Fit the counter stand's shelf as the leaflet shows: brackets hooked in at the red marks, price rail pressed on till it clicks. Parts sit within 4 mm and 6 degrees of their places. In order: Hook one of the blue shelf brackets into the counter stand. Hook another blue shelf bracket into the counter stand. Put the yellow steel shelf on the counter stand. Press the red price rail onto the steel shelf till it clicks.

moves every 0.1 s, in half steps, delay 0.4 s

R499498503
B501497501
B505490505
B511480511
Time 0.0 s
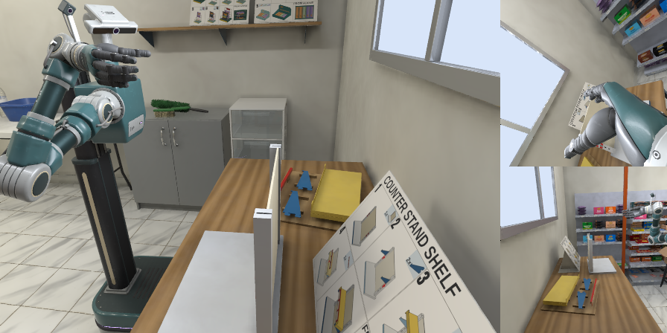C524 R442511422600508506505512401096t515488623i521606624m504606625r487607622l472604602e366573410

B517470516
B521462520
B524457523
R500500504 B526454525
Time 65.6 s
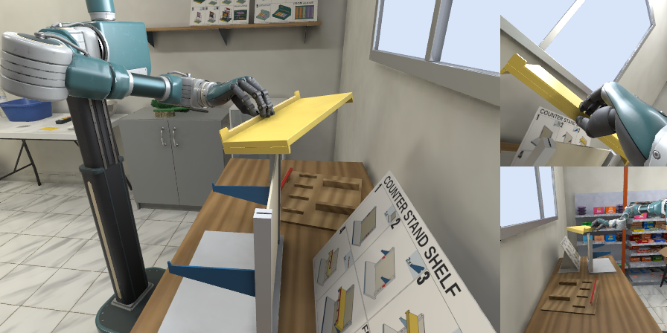C524 R508544416569561460553421471000t516541623i521555625m504555624r488556621l473551608e409510383

R408520476496482498500
R410522479500484500500
R414530477501484502500
R423536476502486506500
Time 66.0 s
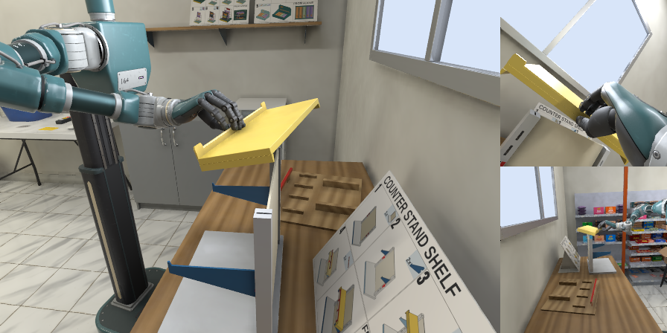C524 R491548408577556470554417483000t516541623i521555625m504555624r488556621l473551608e381511377

R433542474501488509500
R450550470501488513500
R466558465501488516500t501528486m501491495r501494497
R482562461500490519500
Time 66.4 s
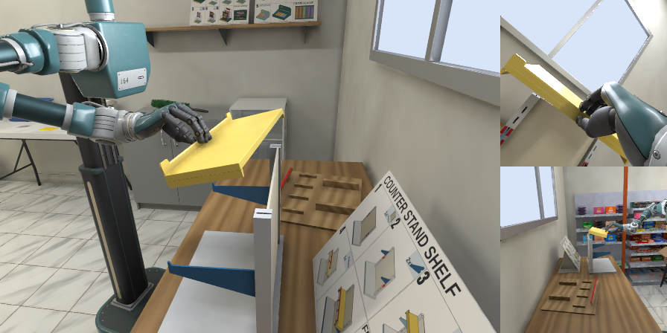C524 R471554402580557480556418491000t516541623i521555625m504555624r488556621l473551608e351508382

R497558462500492519500
R508548469498494516500
R512536478499494513500
R511522488498496508500
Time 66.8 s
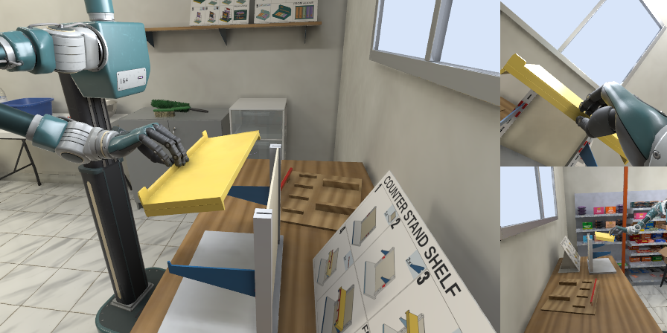C524 R462566396574566487566425495000t516540623i521555625m504554624r488556621l473551608e344507385

R507512493498498504500
R503504498
hold
hold
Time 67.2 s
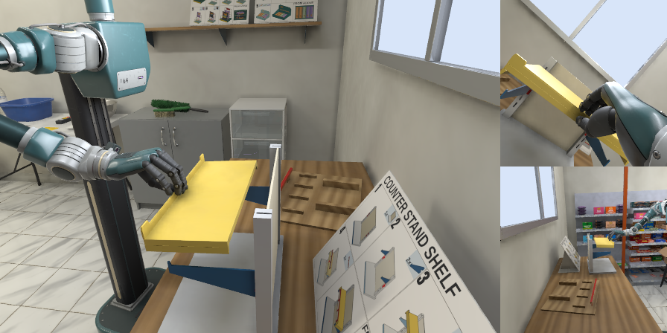C524 R463576389566574491574433499000t516540623i521555625m504554624r488556621l473551608e348508383

hold
hold
hold
R500492504
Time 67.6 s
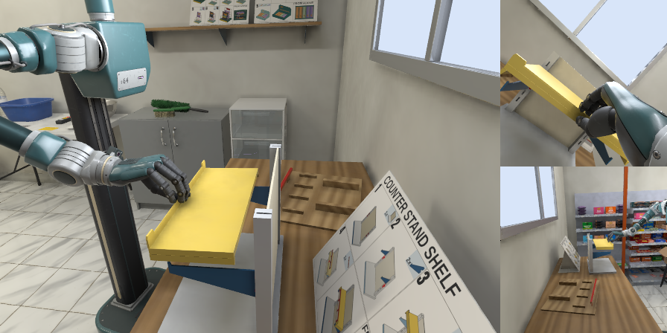C524 R464578388565575491575434499000t516540623i521555625m504554624r488556621l473551608e349508383

R500492504501500497500
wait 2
R502502503
R509506503
R515510505500500500500t501527487r500495498l501500500
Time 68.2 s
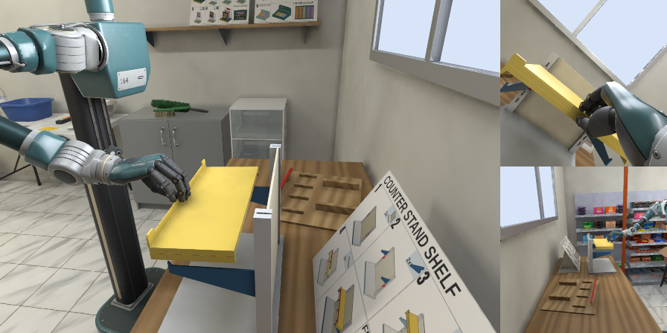C524 R464577388566575491575434499000t516540623i521555625m504554624r488556621l473551608e349508383

R518512503
R518512503
R518512503
R517514504
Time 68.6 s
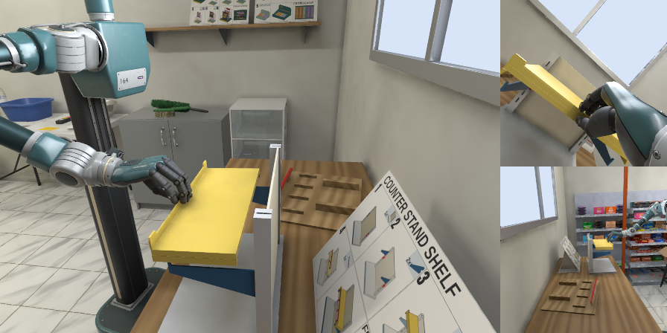C524 R465579388566575491575434499000t516540623i521555625m504554624r488556621l473551608e351508383

R515514505500500500500
R509514503
R504512502
R499512503
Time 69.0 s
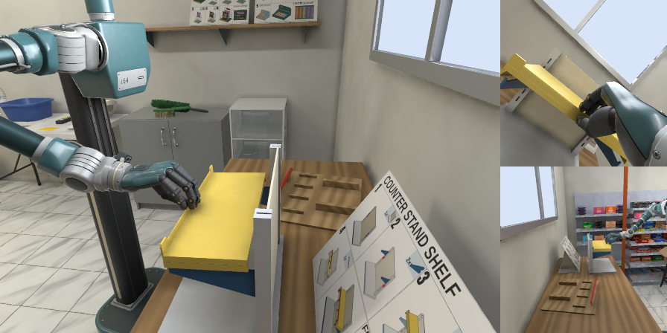C524 R470582388565575491576435499000t516540623i521555625m504554624r487556621l473551608e357510381

R498508504
hold
Rt501528486l499500500
hold
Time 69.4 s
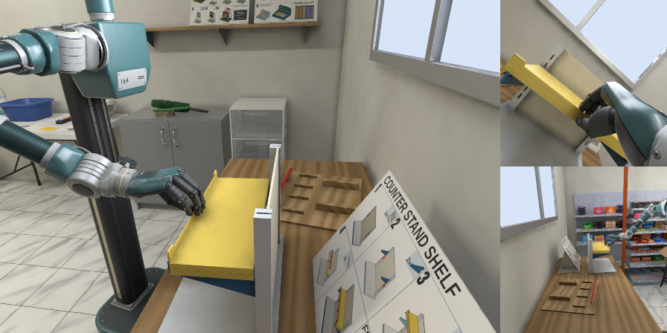C524 R471586388564576492576435499000t516540623i521555625m504554624r487556621l473551608e360511380

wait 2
R500500504500500500500t501521490i498483492m501493496r501496498
Rt500507498i499494498m500498499r500499499
Rt500499500i501500500m500501500r500501500
Ri503501500m500501500r500501500l500502500
Rt500499500i501501500m500502500r500502500
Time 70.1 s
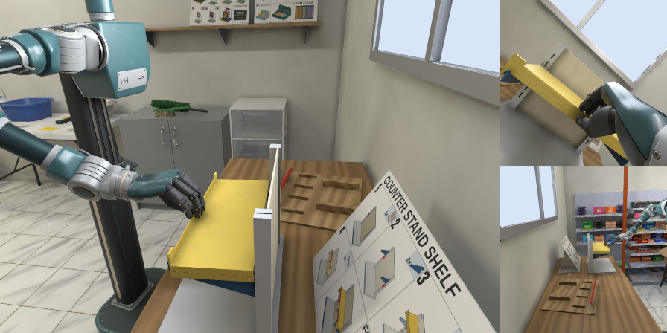C524 R471587388564576491576435499000t516540623i521555625m504554624r487556621l473551608e361512380

Rt500498500i500502500m500502500r500502500l500504500
Rt500494500i500505500m500506500r500505500l499506500
Rt500488500i500510499m500509500r500508500l500511501
R499498503i500507499l499511501
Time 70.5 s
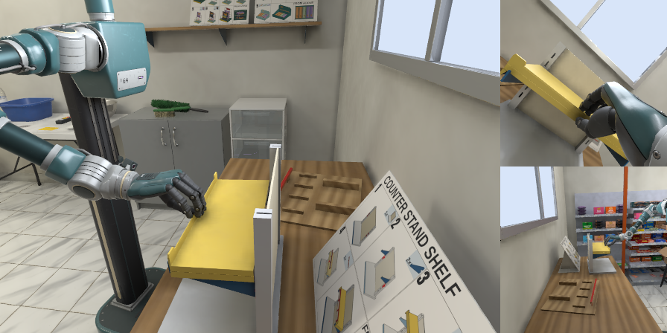C524 R471587388564576492576435499004t516538623i522558626m504557625r487558621l472552608e361512380

Rt500494501i500504500l501510501
Rt500499501l501506500
hold
hold
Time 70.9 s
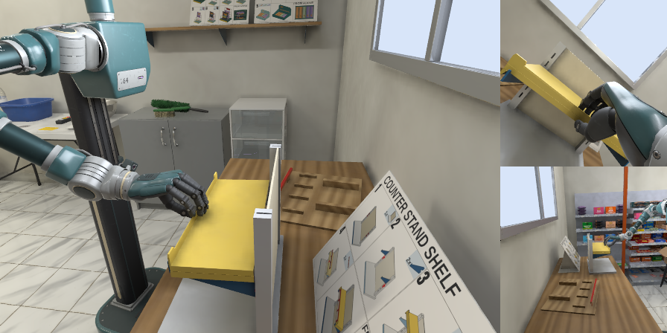C524 R471587388564576492576435499022t515528624i521566625m504565625r487565621l472563609e361512380

hold
hold
hold
R498500501
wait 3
R499492506
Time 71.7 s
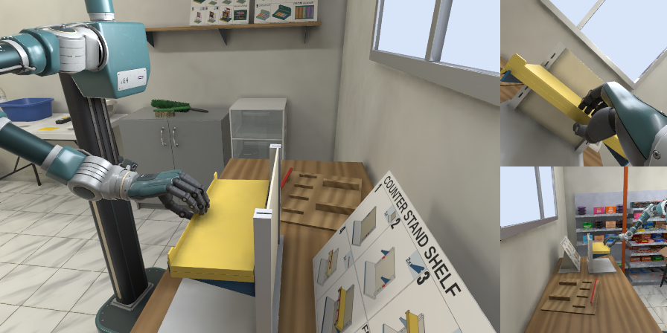C524 R471587388564576492576435499025t515527625i521567625m504566625r487566621l473568609e361512380

R499484506
R498470504
R499462503
R499464503
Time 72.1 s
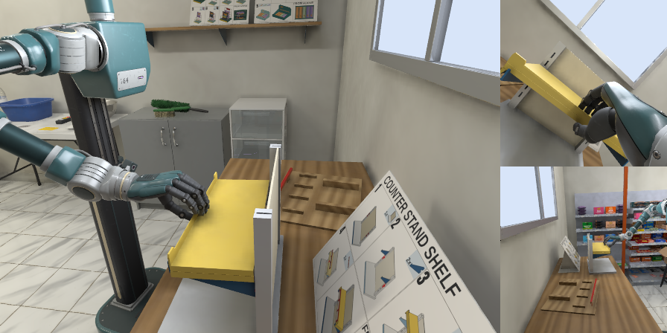C524 R471587388564576492576435499025t515527625i521567625m504566625r487566621l473568609e361512380

R499476503
R499488503
hold
hold
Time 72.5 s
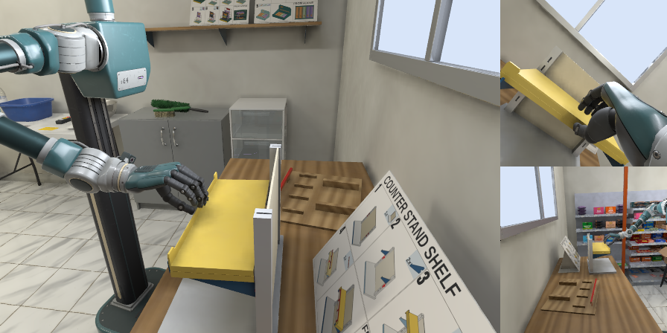C524 R471581388564576492576435499025t515527625i521567625m504566625r487566621l473568609e358511380

hold
Rt499499500i500502500
Rt499491502i500511503m500507502r501496498l500499500
Rt499477502i501522502m501520503r501482486l503487495
Rt500468499i502532499m502530502r502473464l507472479
Rt501471496i502527496m502530498r502480455l506472460
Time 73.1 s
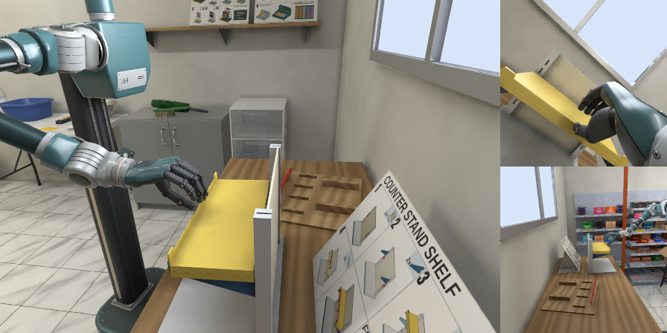C524 R471579388564576492576435499025t515527625i522567625m504566625r487566621l473568609e356510381

Rm502521497r501494467l503486460
Rt500492498r500501482l500498476
hold
Rt500499500r500501497l501500498
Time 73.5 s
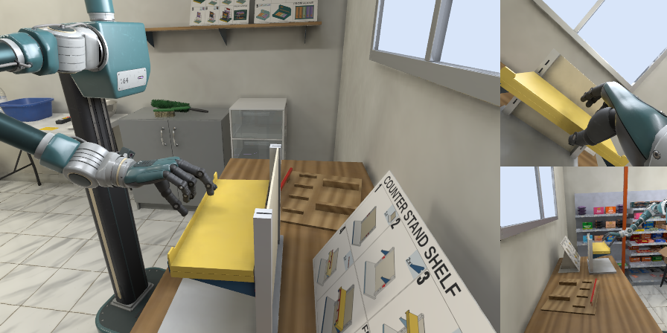C524 R471579388564576492576435499087t515496625i523601626m505596627r490539585l479540586e356510381

Rr500500498l501500498
hold
hold
Rl500501499
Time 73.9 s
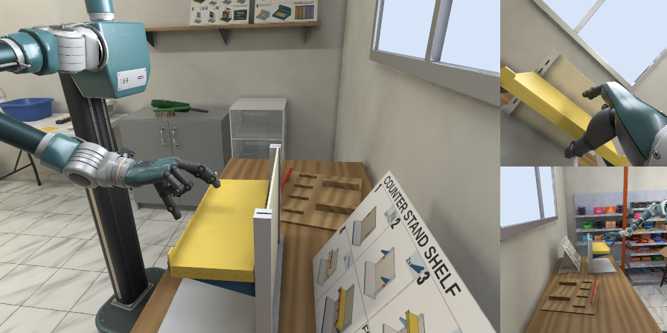C524 R471579388564576492576435499096t515488623i523602626m507606625r490540567l479538562e356510381

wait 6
R500498514t500508502i500499500m500496500
R498498527501500502500t500514502i500494500m500491500
R499498550504500502500t500516501i500492499m500487500
R498496570506500501500t500511500i500494499m500488500
R499496591507500503500t500509499i501492499m500488500
R502496603508500505500t500511500i501489500m500488500e534504490
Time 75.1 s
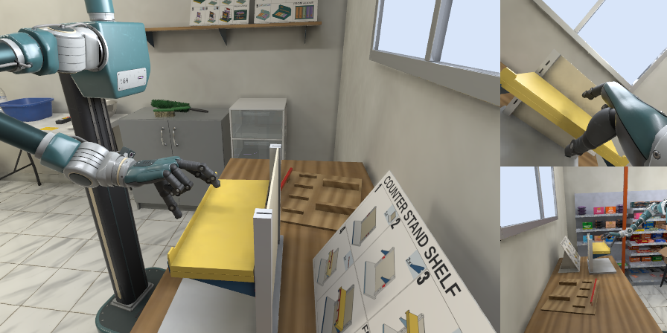C524 R471579389564576492576435499095t515492624i523599626m507604625r490540566l479539560e356510381

R510498608506498506500t500513500i500489500m500488500
R516500606506498506500t500511500i500488500m500488500
R522506605507498507500t500509500i500488500m500488500
R531506604508498509500t500509500i500488500m500488500
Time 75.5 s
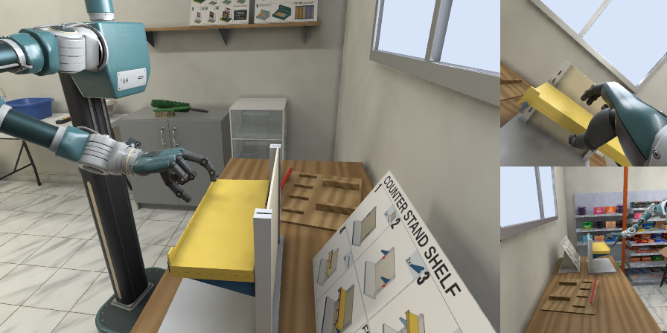C524 R471579406562578495578437495062t515510624i524586625m506586625r490540566l479539560e360511380

R542510599507498510500t500502500i500498500m500498500e612522500
R553516594505498511500t501516496i499492498m500493498r500500498l500500498e626520507
R564522585502500511500t500502500i500496500m500498500r501500500l500500499e632520517
R570528579502502511500t501508498i499494499m500495499r500500499e628526529
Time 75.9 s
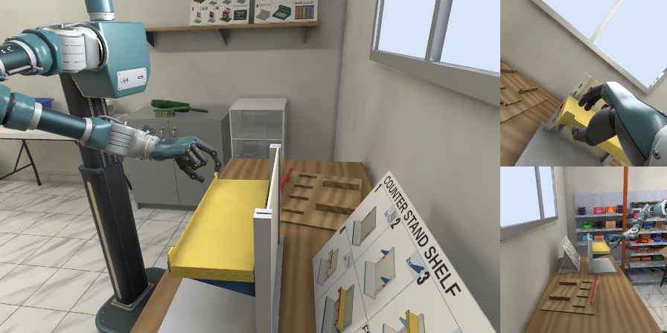C524 R474580424559580499580441494036t515521624i524573626m506572625r490540566l479539560e371513378

R573532572500504512500t502518494i499490497m499490496r500501498l500501498e625522539
R575536568501504513500t500501500i500499500m500499500r500500501l500500501
R577538567500506512500t499491503i501504502m500504502
R574544567500508512500e601532564
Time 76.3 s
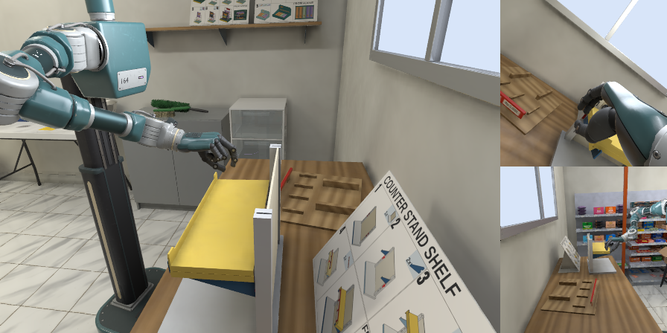C524 R485584442553585502585447493021t515531623i524566625m506566625r490540565l479539559e395518380

R572544568500510512500e594530568
R573546569500510512500i500501500e589528576
R570548572500510512500e582532583
R565550575500512512500e574534588
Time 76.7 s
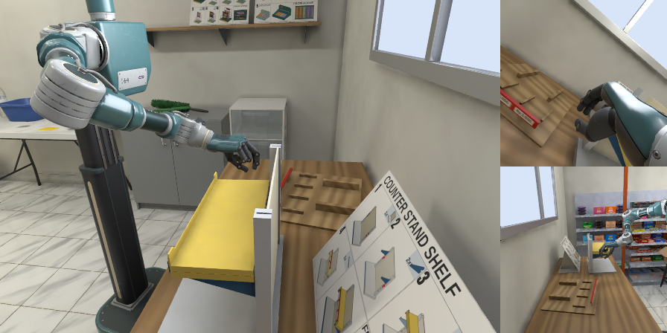C524 R500592455546589501588455489018t515532624i524565625m506565625r490540566l478539559e419523389

R557550577501514513500e564536592
R553548578501514513500e556536597
R546548582500514514500e550534603
R541550586499514517500e543536611
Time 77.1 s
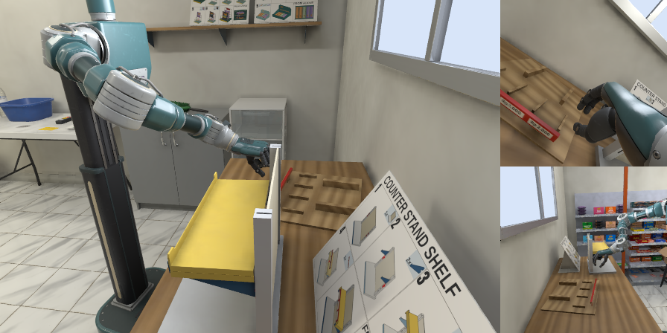C524 R514602469538592498591462483024t515528625i524566626m506566625r490540566l478539560e438529404

R531548582499514517500e533534607
R523538573500512514500e517538596
R513526553499508510500e505534571
R506518534500506507500e497530547
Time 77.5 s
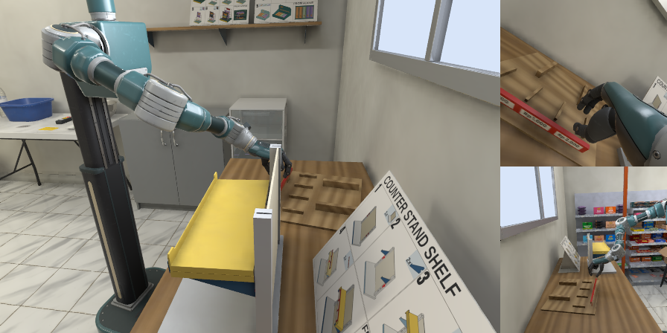C524 R524612485528596495592472474024t515528625i524566626m506566625r490540566l478539560e449536424

R500508514
hold
R498498501
hold
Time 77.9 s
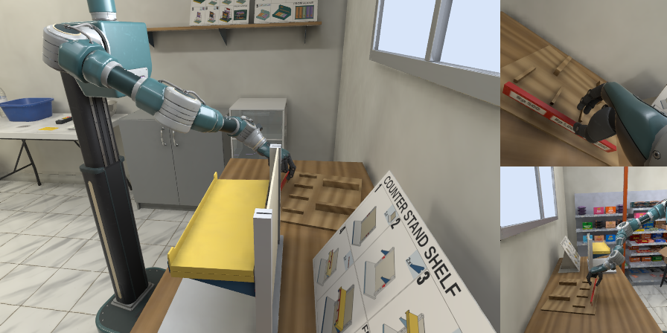C524 R528619498518598493592481467024t515528625i524566626m506566625r490540566l478539560e453543443

hold
hold
R498504504
R496510505500498500500e492516505
R496520505e488524508
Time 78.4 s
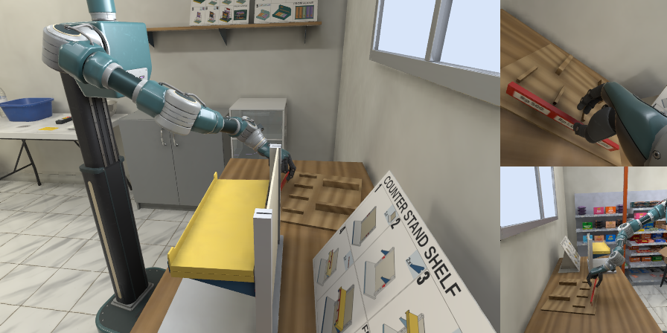C524 R528620499517598493592481466024t515528625i524566626m506566625r490540566l478539560e453545446

R497524502e488528510
R498524501e489526512
R498520501500500500500e488522510
hold
R498504501
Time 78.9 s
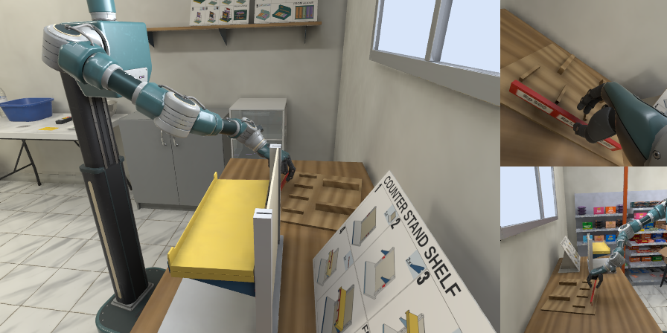C524 R528623499517598494593482467024t515528625i524566626m506566625r490540566l478539560e451549447

hold
Rt500504500i500496500m500497500
Rt500506500i500494500m500495500
Rt500506500i500494500m500495500
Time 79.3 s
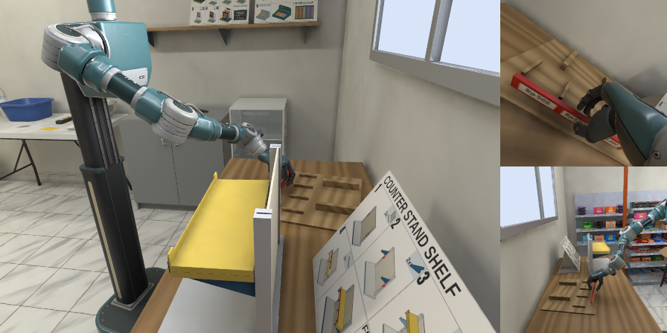C524 R528626499517598494593482467024t515528625i524566626m506566625r490540566l478539560e450552448

Rt500505500i500494500m500495500
Rt500505500i500494500m500495500
Rt500505500i500494500m500495500
Rt500501499i500499499m500495500
Rt500507498i499495498m500498499
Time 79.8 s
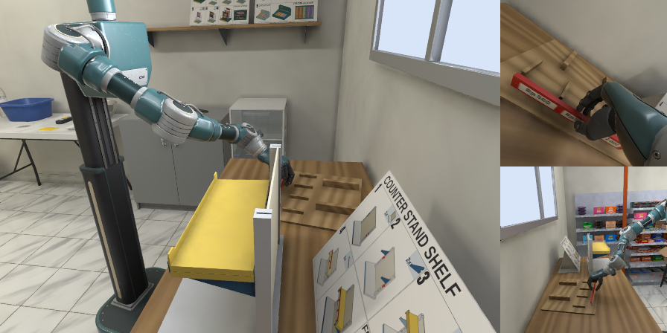C524 R528626499517598494593482467014t515533625i524561626m506562625r490540566l478539560e450552448

Rt501518493i498491496m500494496r500500498l501500498
R497500502t503528489i497486495m499489494r500500497
Rt503529487i497485494m499488494l501500497
Rm499488494r500500497
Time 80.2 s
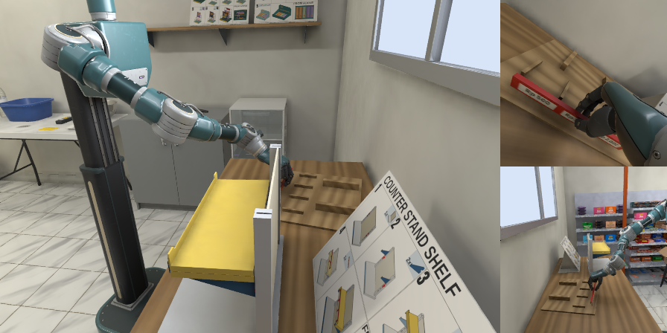C524 R528626499517598494593482467008t515535625i524557626m506557626r490540566l478539560e450552448

Ri496484494r500500497l501500497
Rr500500497
Rr500500497l500500498
Ri497484493r500500497l500500498
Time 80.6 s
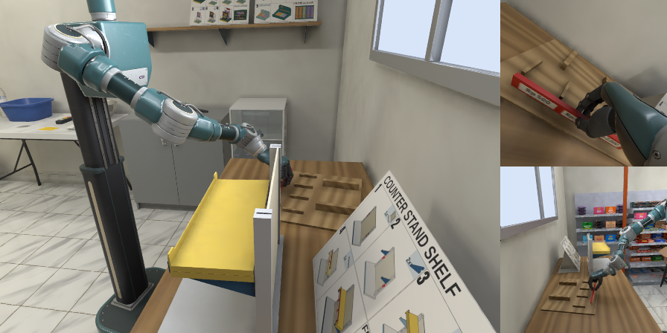C524 R528626499517598494593482467004t515537624i525557626m506557625r490540563l479539557e450552448

hold
Rr499501498l500501498
R497500499
hold
Rr500501499l500501499
hold
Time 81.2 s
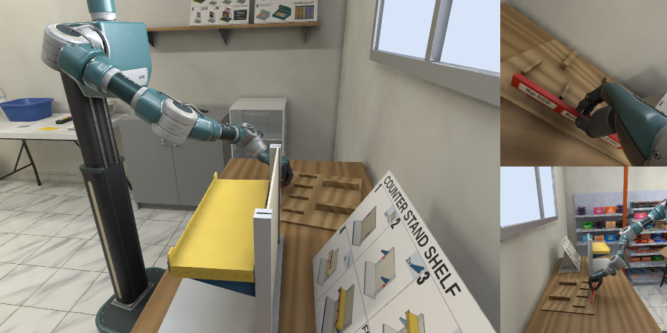C524 R528626499517598494593482467004t515537624i525556626m507557625r491540558l479539553e450552448

hold
R498488501r500502499l500501500
R498476501e497502492
R498468501e493508490
R498468501e488514493
R499468503500500500500e492510495
R498470501e495506496
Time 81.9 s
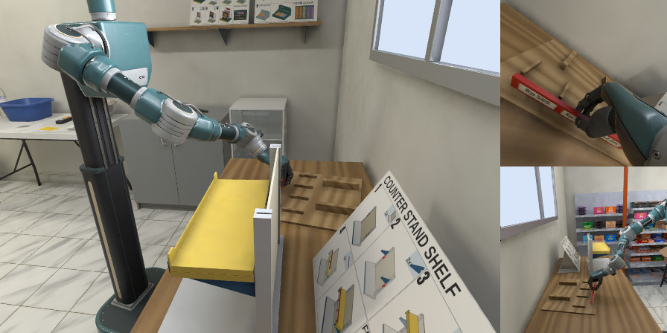C524 R528625499517598494593482467004t516537624i525556626m507557625r490542556l478541551e450552448

R498480501e498502497
Rt505527487
hold
hold
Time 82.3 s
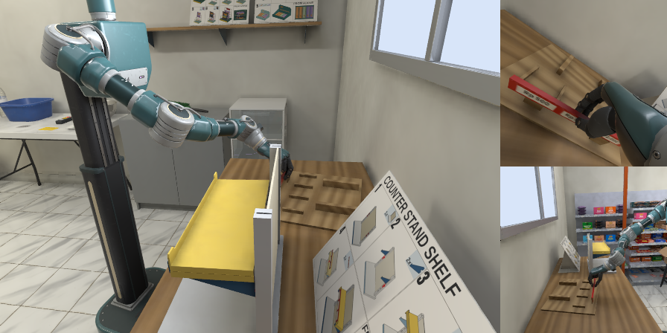C524 R528619499517598494593482466004t515537624i525556626m507557625r490543556l478542551e448554446

R495492496498500501500t506535482i494481491m498484491
R490480488498498501500t506536481i494480491m498483491
R482462471499496503500t506537480m499483490
R470446457499494503500
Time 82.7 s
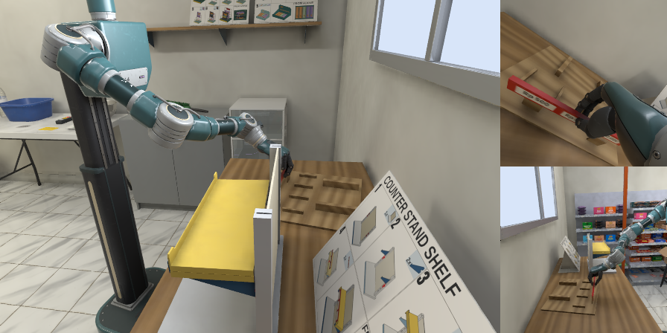C524 R528617499517598494593482467004t515537624i525556626m507557625r490543556l478542551e447554445

R462432448499492503500
R456424443501492502500e481466412
R453420442501492502500e479460411
R455420441501494502500e475458416
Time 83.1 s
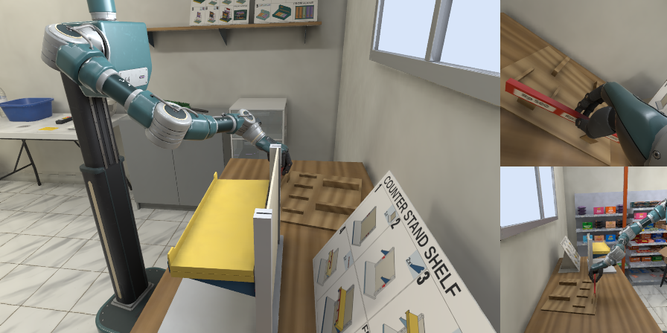C524 R525611494515599493594483469004t515537624i525555625m507557625r490543556l478542551e446552437

R457420440501494502500e469460422
R459420436e466456425
R461424432t508537480
R463430428498498501500
